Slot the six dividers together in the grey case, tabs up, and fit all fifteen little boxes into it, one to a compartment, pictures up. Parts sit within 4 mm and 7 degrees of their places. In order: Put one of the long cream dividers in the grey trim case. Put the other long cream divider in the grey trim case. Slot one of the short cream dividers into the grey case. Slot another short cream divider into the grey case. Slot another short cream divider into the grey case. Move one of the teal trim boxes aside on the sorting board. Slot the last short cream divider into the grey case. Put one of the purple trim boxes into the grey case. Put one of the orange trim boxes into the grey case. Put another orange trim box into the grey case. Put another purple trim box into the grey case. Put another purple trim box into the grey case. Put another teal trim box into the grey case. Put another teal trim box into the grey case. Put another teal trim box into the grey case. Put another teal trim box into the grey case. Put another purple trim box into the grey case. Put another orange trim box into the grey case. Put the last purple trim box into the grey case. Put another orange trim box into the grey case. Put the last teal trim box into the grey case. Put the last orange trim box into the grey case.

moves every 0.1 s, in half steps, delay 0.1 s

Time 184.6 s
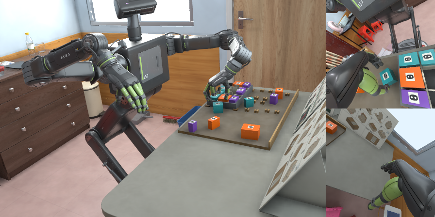C524 R466605489500600501580501440096t515488623i521606624m504606625r487607622l472604602e380582528 L551647584501600500600499491056t515489624i524418625m507418625r490461564l479461559e577599651

hold
Lr500499501
hold
hold
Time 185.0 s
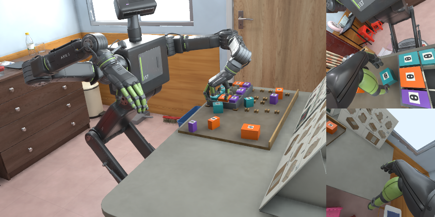C524 R466605489500600501580501440096t515488623i521606624m504606625r487607622l472604602e380582529 L551647584501600500600499491056t515489624i524418625m507418625r490460566l479461559e577598651

L499512501
L499524501t500499500
L499528504t500494500i499503500m500502500r500500499l500499500
L500526503i500505500m500504500r499500500
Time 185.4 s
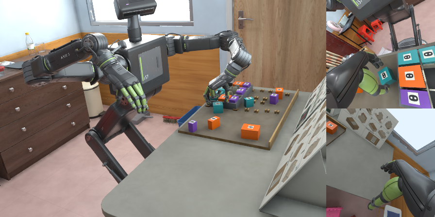C524 R466605489500600501580501440096t515488623i521606624m504606625r487607622l472604602e380582529 L551650584501600500600499490055t515489624i524418625m507418625r490460566l479461559e577600651

L500516503t500488500i500512500m500512500
Lt500494500i500508500m500509500r500500501
Li500501500m500501500r500500499
Lt501492499i499501500m500500499r500500497l500500497
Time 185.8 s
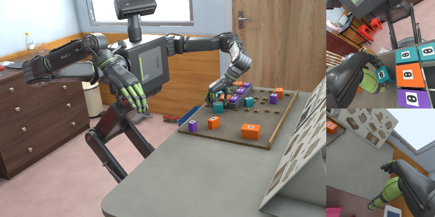C524 R466605489500600501580501440096t515488623i521606624m504606625r487607622l472604602e380582529 L551653584501600500600499490041t515482624i524426625m507426626r490460566l479461559e577602651

Lr500500497l501500497
L500496503t501491499i499505499m499504499r500500497
L500482503t500493499i500506499m499505499r500500497l501499498
L500466503t500493499l500500498
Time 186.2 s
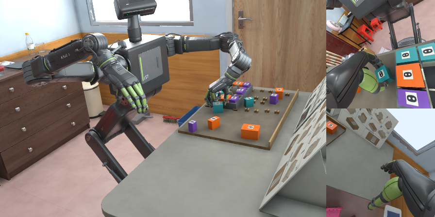C524 R466605489500600501580501440096t515488623i521606624m504606625r487607622l472604602e380582529 L551653584501600500600499490040t515480624i523425625m506424625r490460563l479460556e577602651

L500444508500496500500t500492499m500504499r500500497l500500498
L506432520500490500500r500499497l500500498
L519442550499476501500e510470566
L532462584499460501500r500499497l500499498e512478611
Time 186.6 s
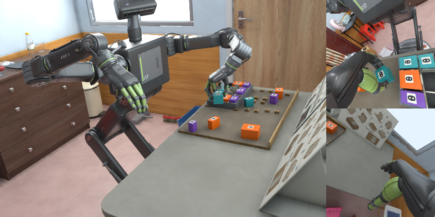C524 R466605488500600501580501440096t515488623i521606624m504606625r487607622l472604602e380582529 L552641586501600499600499496040t515480624i524425625m506425625r490460559l479460554e577597654

L543480607500448500500e505494646
L546492618501442501500e490506656
L546498621500438503500r500499499l500499499e470510665
L546498618500438500500e454514653
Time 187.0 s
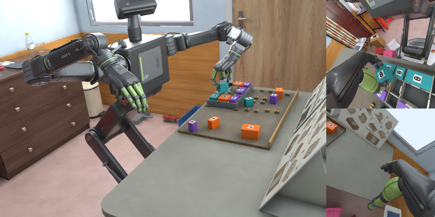C524 R466605489500600501580501440096t515488623i521606624m504606625r487607622l472604602e380582529 L561638610501600500593500536040t515480624i524425625m506425625r490459557l478459552e578595684

L548496620500440500500e438514644
L546498618500442500500r500499499l500500499
L540502604501448501500
L533504585501456501500
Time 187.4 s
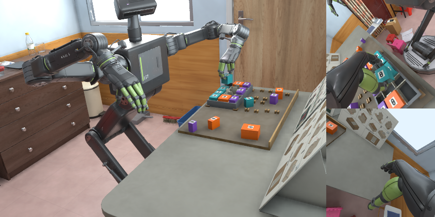C524 R466605489500600501580500440096t515488623i521606624m504606625r487607622l472604602e380582528 L571638635501600499568500573040t515480624i524425625m506425625r490458556l478458551e565599716

L524506557501470501500
L514506532501484499500
L506504514501494499500
hold
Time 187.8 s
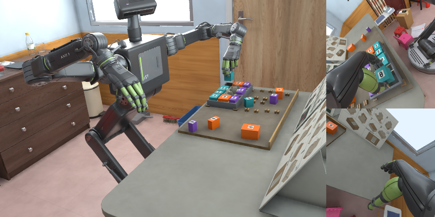C524 R466605489500600501580500440096t515488623i521606624m504606625r487607622l472604602e380582528 L575639646500600499552500585040t515480624i524425625m506425625r490458556l478458551e554602728

hold
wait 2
L500498497
L501498496
hold
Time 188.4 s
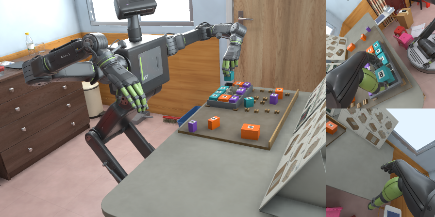C524 R466605489500600501580500440096t515488623i521606624m504606625r487607622l472604602e380582528 L575639646500600500552500585040t515480624i524425625m506425625r490458556l478458551e554602728

hold
hold
L500510503500498500500
L499520504503498500500
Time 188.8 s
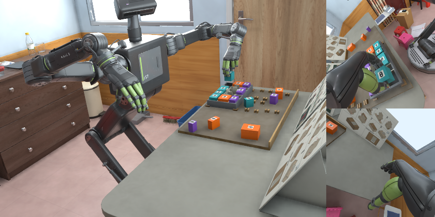C524 R466605489500600501580500440096t515488623i521606624m504606625r487607622l472604602e380582528 L575639646501600500552500585040t515480624i524425625m506425625r490458556l478458551e554602728

L499530501
L500536500
L500538500
L500536500
